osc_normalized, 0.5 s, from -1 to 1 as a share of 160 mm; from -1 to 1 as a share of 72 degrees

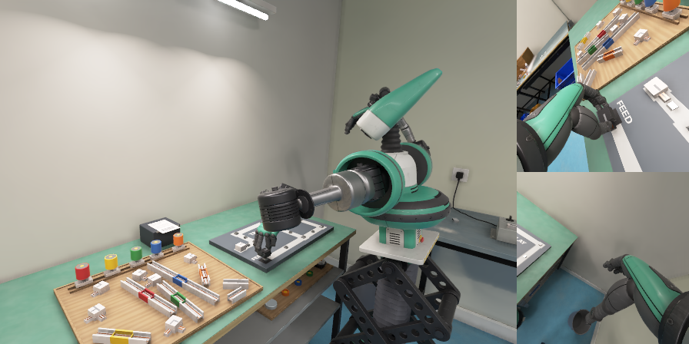R 329 -400 1266, 0 0 -100, 100 0 0, 96, tips 15 -12 123, 21 106 124, 4 106 125, -13 107 122, -28 104 102. L 332 316 875, 0 -1 -100, 0 -100 1, 24, tips 14 -27 124, 24 -66 125, 6 -66 125, -11 -43 56, -22 -42 51. Base. Camera -229 1015 1351, 64 -74 -21, -75 -66 3

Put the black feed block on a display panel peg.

[0.000, 0.000, 0.000, 0.000, 0.000, 0.000, -1.00, 0.000, 0.000, 0.000, 0.000, 0.000, 0.000, 0.000, 0.000, 0.000, 0.000, 0.000, 0.000, 0.000, 0.000, 0.000, -0.008, -0.006, -0.041, -0.021, -0.023, 0.012, 0.82, 0.000, 0.000, 0.000, 0.000, 0.000, 0.000, 0.000, 0.000, 0.000, 0.000, 0.000, 0.000, 0.000, 0.000, 0.000, 0.000, 0.000, 0.000]
